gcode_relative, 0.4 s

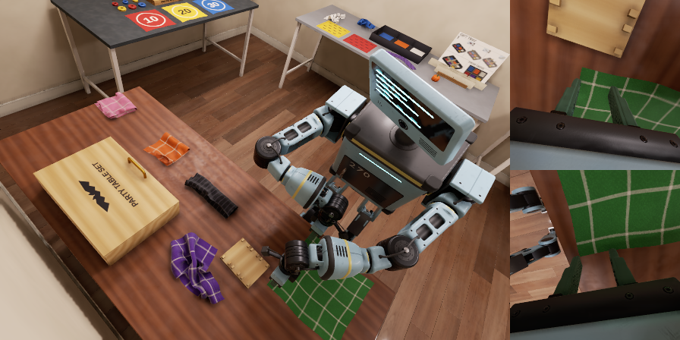R 360 -31 51, 0 0 -100, 100 2 0, 44. L 603 -30 51, 1 -1 -100, -100 -3 -1, 44. Base. Camera 1012 -21 1005, -57 -31 -76, -65 74 19

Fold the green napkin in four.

T1 G91 G1 X-0.6 Y0.1 Z-24.4 A0.0 B0.0 C0.2 S43.6
T2 G91 G1 X-0.1 Y-0.2 Z-23.6
